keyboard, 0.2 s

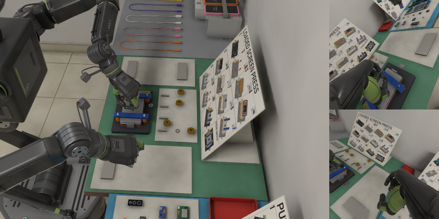R -109 782 568, -6 94 33, 99 1 14, 14, tips 17 27 107, 18 67 108, 6 43 74, -10 40 66, -21 39 60. L -126 869 831, 1 100 0, -85 0 52, 4, tips 18 -33 107, 18 -59 108, 7 -44 65, -10 -42 58, -22 -42 53. Base. Camera 934, 1 73 69, 100 -1 0

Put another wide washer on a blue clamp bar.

R> x1 L> a22 f9 s5 x4
